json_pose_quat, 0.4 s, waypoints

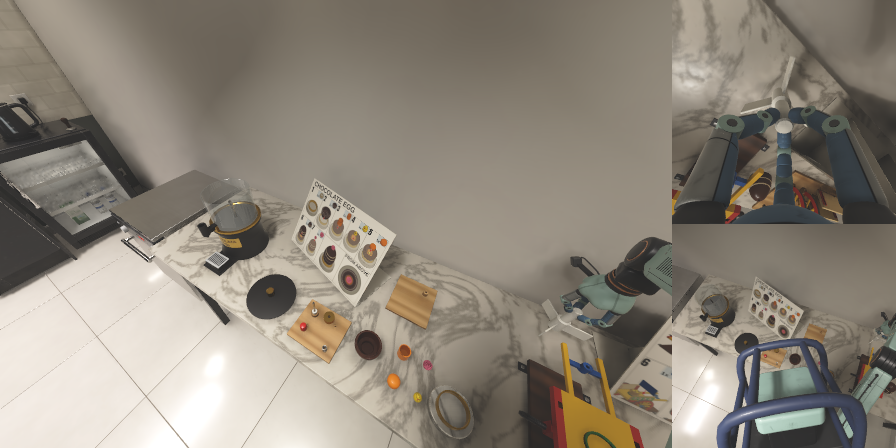R 647 -168 142, 13 -4 -99, 18 -98 7, 15, tips 0 -14 146, 12 8 146, -16 10 146. Base. Camera 45 253 744, 63 38 -68, 52 -86 0
{"arm": {"position": [0.647, -0.168, 0.142], "rotation": [0.028, 0.994, 0.092, 0.060], "gripper": 0.015, "thumb": [0.000, -0.014, 0.146], "index": [0.012, 0.008, 0.146], "middle": [-0.016, 0.010, 0.146]}, "base": [0.000, 0.000, 0.000]}

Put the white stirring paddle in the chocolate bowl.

{"arm": {"position": [0.620, -0.121, 0.228], "rotation": [0.032, 0.994, 0.089, 0.060], "gripper": 0.001, "thumb": [0.000, 0.007, 0.134], "index": [-0.013, -0.008, 0.128], "middle": [0.010, -0.006, 0.129]}}
